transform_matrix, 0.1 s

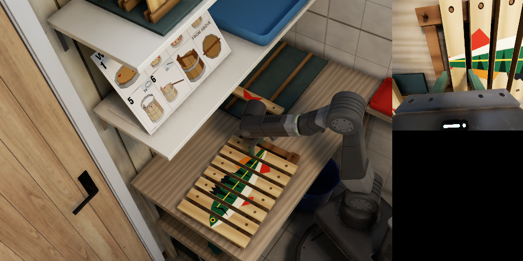R 449 209 67, 0 0 -100, -37 93 0, 50. Base. Camera -420 772 1604, 56 -21 -80, -52 -84 -14
matrix: -0.929 -0.371 0.001 0.449 -0.371 0.929 0.000 0.209 -0.001 0.000 -1.000 0.067; gripper: 0.050
base: 0.000 0.000 0.000

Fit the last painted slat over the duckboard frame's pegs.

matrix: -0.970 -0.243 -0.025 0.458 -0.243 0.970 -0.001 0.202 0.024 0.005 -1.000 0.086; gripper: 0.057
